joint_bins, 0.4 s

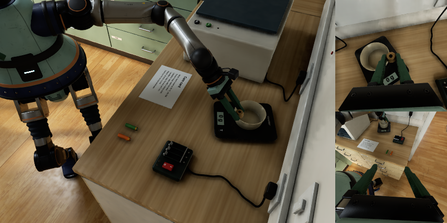R joints 87 38 -37 132 -80 86 37, 308 -29 1150, 28 70 -65, 89 -45 -10, 80. L joints 68 78 -66 76 -123 57 44, 532 646 925, 54 42 -73, 62 -78 1, 27. Torso joints 284. Camera 989 259 1654, -59 18 -79, 32 95 -2

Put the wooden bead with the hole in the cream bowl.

128 128 128 128 128 128 128 255 125 122 130 89 133 119 115 45 128
